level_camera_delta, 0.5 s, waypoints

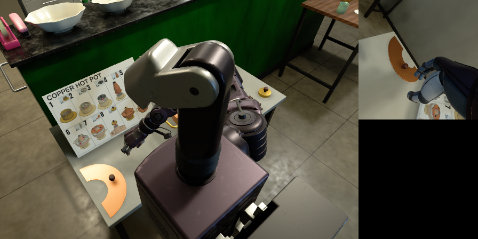R -181 812 563, -28 95 17, -74 -10 -67, 36, tips 13 15 104, 20 64 106, 6 64 105, -9 34 55, -18 33 50. Base. Camera 1694, 0 75 66, 100 0 0

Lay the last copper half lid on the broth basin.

R411564427485495508499t500500500i500500500m500500500r500500500l501500500 B500500500
